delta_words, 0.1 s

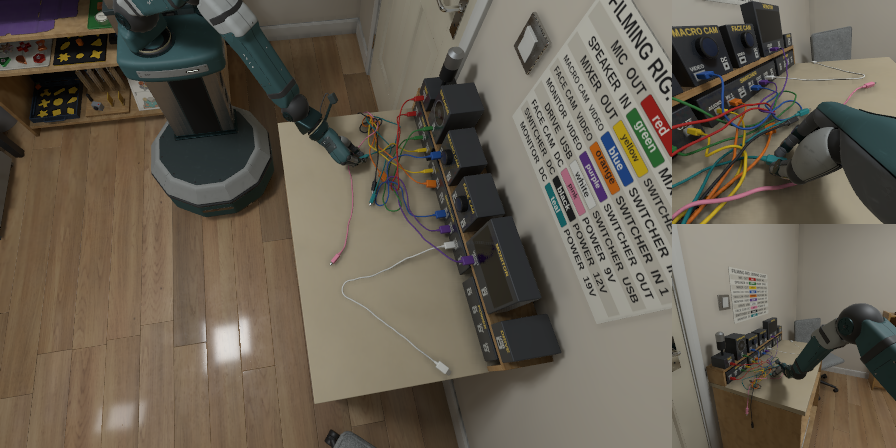R 111 973 612, 74 64 17, 23 0 -97, 0, tips 12 37 125, 16 57 126, 7 45 63. Base. Camera 996, 3 92 38, 100 -4 0

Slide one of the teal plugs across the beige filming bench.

R right 0t503513496i502488496m500500500
